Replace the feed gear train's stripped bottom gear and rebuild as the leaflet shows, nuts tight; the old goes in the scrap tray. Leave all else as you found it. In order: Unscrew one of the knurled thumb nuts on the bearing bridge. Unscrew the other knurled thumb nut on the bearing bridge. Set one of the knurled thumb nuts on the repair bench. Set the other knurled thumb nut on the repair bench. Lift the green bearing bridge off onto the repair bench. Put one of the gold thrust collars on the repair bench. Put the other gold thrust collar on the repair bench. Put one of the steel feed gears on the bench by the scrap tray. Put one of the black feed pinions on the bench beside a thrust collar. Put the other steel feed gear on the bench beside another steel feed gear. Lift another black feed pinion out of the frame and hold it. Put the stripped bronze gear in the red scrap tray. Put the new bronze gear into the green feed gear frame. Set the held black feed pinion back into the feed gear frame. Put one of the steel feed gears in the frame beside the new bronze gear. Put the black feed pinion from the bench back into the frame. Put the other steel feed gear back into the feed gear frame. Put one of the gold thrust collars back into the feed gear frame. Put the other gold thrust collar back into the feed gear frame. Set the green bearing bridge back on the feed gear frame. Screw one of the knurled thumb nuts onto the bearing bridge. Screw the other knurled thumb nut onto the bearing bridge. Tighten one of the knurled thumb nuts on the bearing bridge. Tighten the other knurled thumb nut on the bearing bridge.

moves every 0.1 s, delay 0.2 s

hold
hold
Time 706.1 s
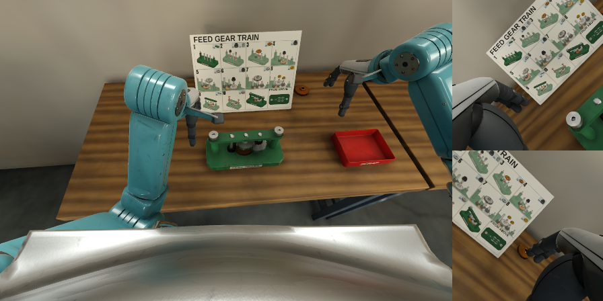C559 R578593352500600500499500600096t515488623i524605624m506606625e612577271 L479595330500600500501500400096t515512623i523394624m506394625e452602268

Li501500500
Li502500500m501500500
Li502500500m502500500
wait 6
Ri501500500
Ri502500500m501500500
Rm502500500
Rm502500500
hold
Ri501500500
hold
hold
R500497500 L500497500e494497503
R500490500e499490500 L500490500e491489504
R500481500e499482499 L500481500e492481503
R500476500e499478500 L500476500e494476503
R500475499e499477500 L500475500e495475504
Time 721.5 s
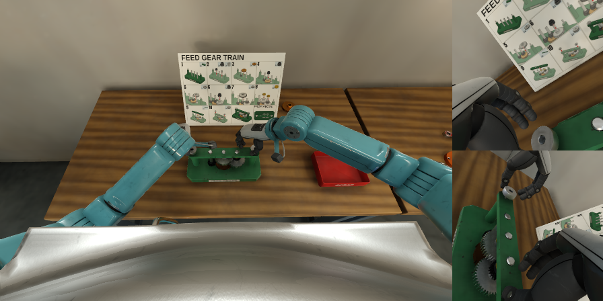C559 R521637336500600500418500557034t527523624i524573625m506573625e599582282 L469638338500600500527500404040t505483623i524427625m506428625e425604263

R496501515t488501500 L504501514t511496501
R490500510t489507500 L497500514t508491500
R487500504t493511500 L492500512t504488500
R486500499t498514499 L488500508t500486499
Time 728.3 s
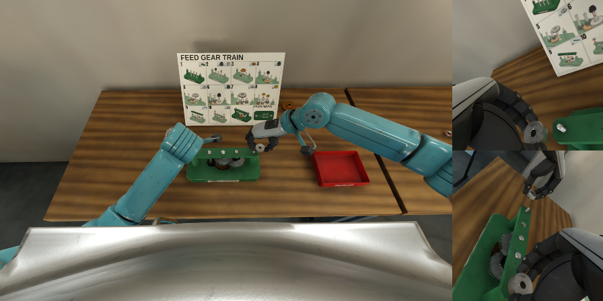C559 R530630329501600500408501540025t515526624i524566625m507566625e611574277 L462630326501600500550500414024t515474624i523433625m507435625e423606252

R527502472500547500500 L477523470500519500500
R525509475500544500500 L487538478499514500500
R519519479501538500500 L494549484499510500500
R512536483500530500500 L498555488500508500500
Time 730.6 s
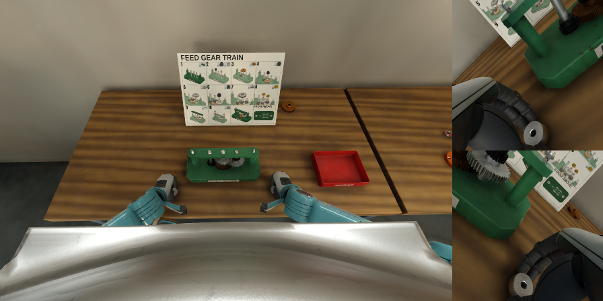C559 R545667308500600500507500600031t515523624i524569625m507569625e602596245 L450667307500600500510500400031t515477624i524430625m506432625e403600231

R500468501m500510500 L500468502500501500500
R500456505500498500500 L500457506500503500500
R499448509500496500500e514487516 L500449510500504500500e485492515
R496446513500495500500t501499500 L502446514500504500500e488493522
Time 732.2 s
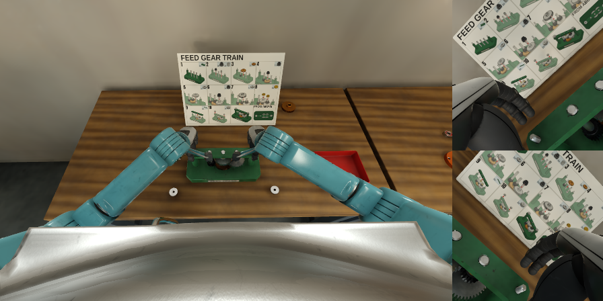C559 R523640335500600500499500600052t515513624i524580625m507580625e585597271 L471640335500600500502500400052t515487624i524420625m506420625e418603260

hold
hold
hold
Rt500505500i500495500m500495500 Lt500494500i500505500m500505500
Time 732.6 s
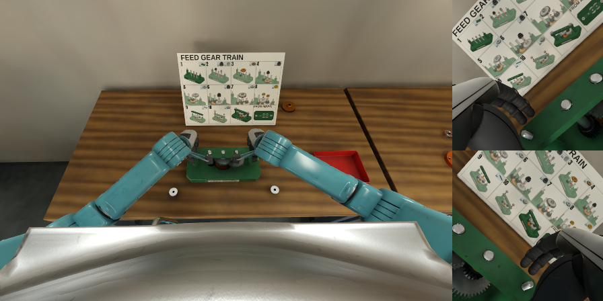C559 R523642335500600500499500600052t515513624i524580625m507580625e586597270 L471642334500600500502500400052t515487624i524420625m506420625e418603259

R499500501
Rt500505500m500495500 Lm500505500
Rt500504500i500496500m500495500 Lt500496500i500504500m500505500
Rt500504500i500496500m500495500 Lt500496500i500504500m500505500
Rm500495500 Li500504500m500505500
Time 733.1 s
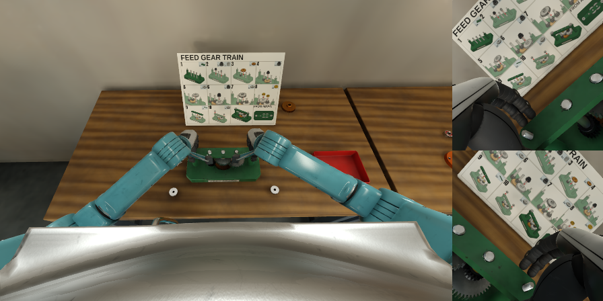C559 R523642335500600500499500600042t515518624i524575625m507575625e585597270 L471642334500600500502500400041t515481624i524424625m506425625e418603259

Rt500504500i500496500m500495500 Lt500496500i500504500m500505500
Rt500504500m500498500 Lt500496500i500504500m500499500
Rt499500500i500496500m500501500 Lt500501500i500501501m500499500
Rt500503499i499500500m500498499 Lt500494499i500502500m500504499
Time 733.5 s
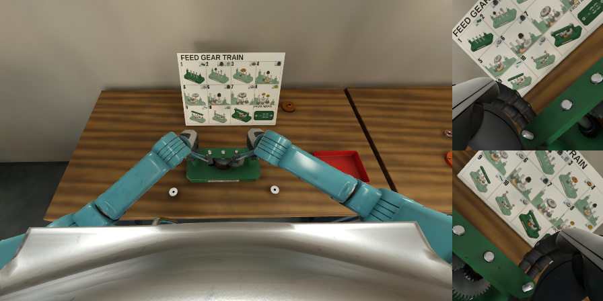C559 R523642335500600500499500600034t515522624i524570625m507570625e585597270 L471642334500600500502500400034t515477625i524429625m506428626e418603259

Rt500510498i499497499m499494498 Lt501486497i499506499m500509498
Rt501518496i499493498m499490497 Lt502480495i499509498m500511497
Rt501519495i499491498m499490497
Rm500490497 Lt501481495i499510498m499511497
hold
Rm500489497 L501499500
R501495500 L500495500t502481495e497497504
R501490500 L500490500
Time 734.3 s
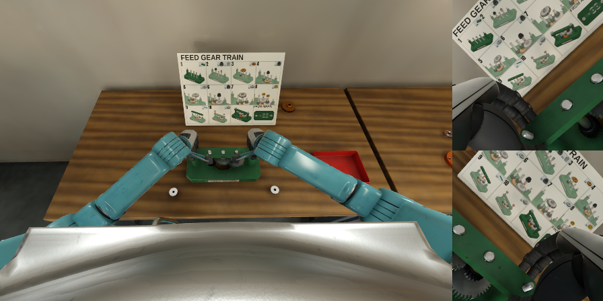C559 R523642335500600500499500600031t515524624i524569625m507569625e585597270 L471642334500600500502500400030t515476624i524430625m506430626e418603259

R500484500 L500484500
R500481500 L500481500
R500479499 L500478499
R500478496 L500478496
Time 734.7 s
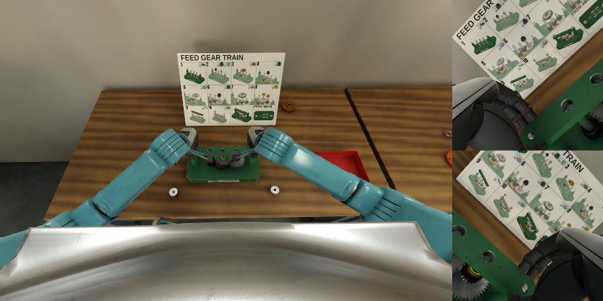C559 R523636335500600500499500600031t515524624i524569625m507569625e586597271 L471636334500600500501500400031t515476624i524430626m506430626e417602261

R500484487 L500485487
R501492475 L501493475
R501498461 L501498461
R501502453e511506477 L501502452
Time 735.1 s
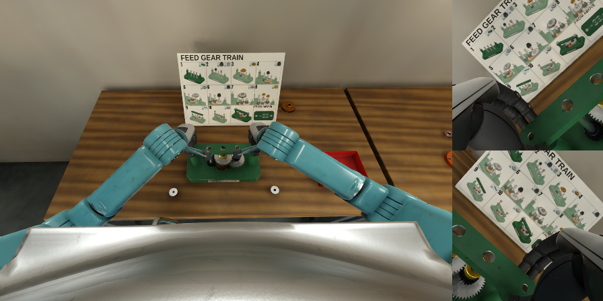C559 R523630327500600500499500600031t515524624i524569625m507569625e587597270 L471631327500600500501500400031t515476624i524430626m506430626e417603259

R501513453e511505474 L501513453
R501526459 L501525460
R500538466 L501538466
R501547471 L501547470e491498472
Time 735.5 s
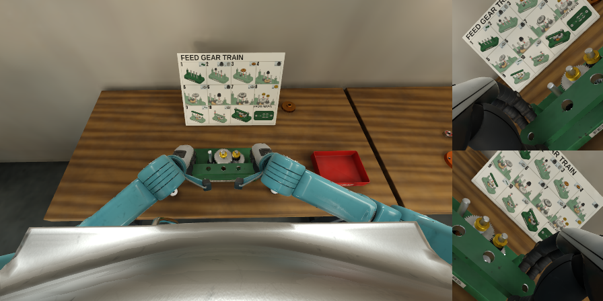C559 R523636311500600501499499600031t515524624i524569625m507569625e591599259 L471636310500600501502501400030t515476624i524430626m506430626e412604245

R501549475 L501550475
R500548480e499503484 L500548481
R500543489 L500542489
R500535496 L500535496
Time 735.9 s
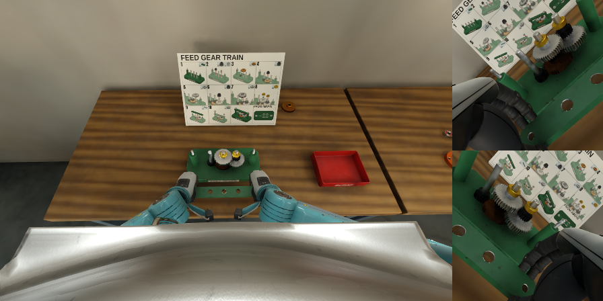C559 R523659299500600500499500600031t515524624i524569625m507569625e592601249 L472659299500600500502500400030t515476624i524430626m506430626e410603235

R500524500500500500500 L500524499
R500514500 L500514500
L500505500
R500500499 L500501500
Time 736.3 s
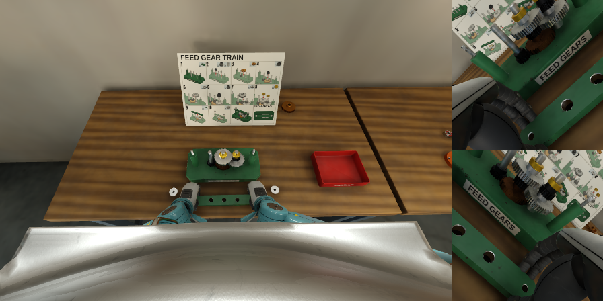C559 R523669299500600500499500600031t515523624i524569625m507569625e590602247 L472669298500600500502500400030t515476624i524430626m506430626e412604233

hold
R500500500
R500501500t501514497i499494499m499492497 L500501500t501485496i499507498m500508497
Rt500505499i500498499m500497499 L500500500t500495499i500502499m500503499
Rt500499500i500501500m500501500 Lt500501500i500499500m500499500
Rt500499500i500501500m500501500 Lt500501500i500499500m500499500
R501500500t500498500i500502500m500502500 Lt500502500i500498500m500498500
R500495500t500498500i500503500m500502500 L500495500t500502500i500498500m500498500
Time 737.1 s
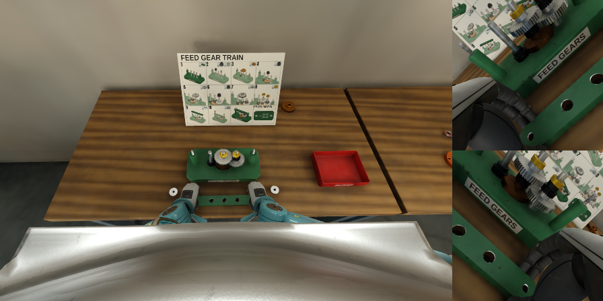C559 R523669299500600500499500600034t515521624i524571625m506571625e590602247 L472669298500600500502500400034t515478624i524429625m506429626e412604233

R500487500t500497500i500503500m500503500 L500488500t500504500i500496500m500495500
R500476501t500498500m500504500 L499478500m500496500
R499467503e506496507 L496469502t500502500e490496505
R496458511i500501500e502497514 L488462508m500500499
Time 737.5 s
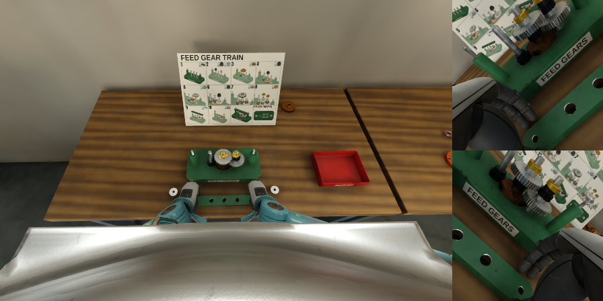C559 R523663299500600500499500600040t515519624i524574625m507574625e591602247 L472664299500600500502500400041t515481624i524425625m506425626e411604233

R492453518e495499520 L480459515
R489450524e489500525 L473458520
R488451529 L470459522
R485459536 L472463520
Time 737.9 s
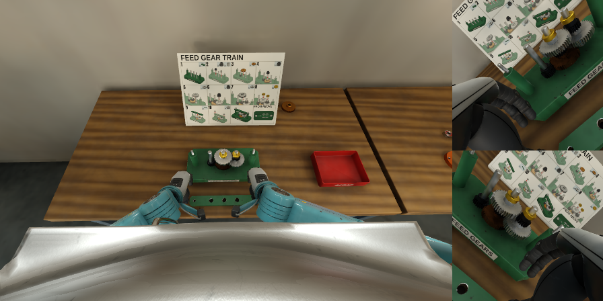C559 R520641308500600500499500600042t515519624i524575625m507576625e590601255 L462644305500600501502501400042t515482624i524425625m506425625e403600238

R482470543 L476468517
R480484547 L483478513
R480496547e474493532 L489487508
R484509537 L495494503
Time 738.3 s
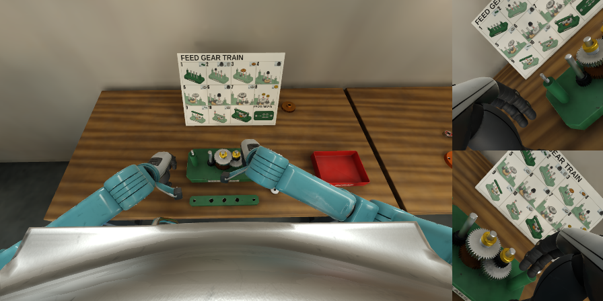C559 R514631323500600500499500600042t515519624i524575625m507576625e579600269 L454633311500600500501500400042t515482624i524425625m506425625e395595243

R490518524 L499497501
R495525511
R499528503
R500525500
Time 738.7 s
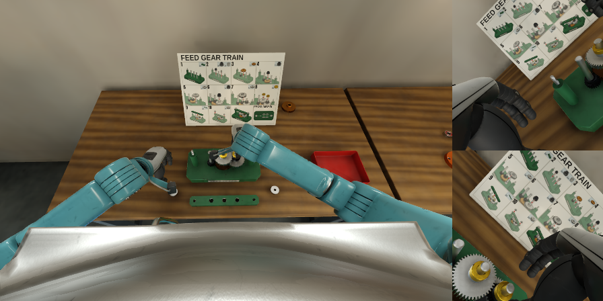C559 R509637335501600500499500600042t515519624i524575625m507576625e573599275 L453631312500600500502500400042t515482624i524425625m506425625e394594244

R501517500
R500509499
hold
hold
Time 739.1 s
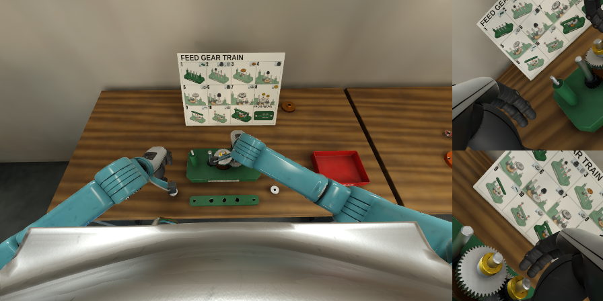C559 R509645335500600500499500600042t515519624i524575625m507576625e572600272 L453631312500600500502500400042t515482624i524425625m506425625e394594244

hold
Rt500505501i500496501m500495500 Lt500498500i500501500
Lt500493499i500503499m500503499
Rt500505500i500496500m500495500 Lt500498500i500501500m500501500
R500500501t500505500i500494500m500495500 Lt500493499i500504500m500503500
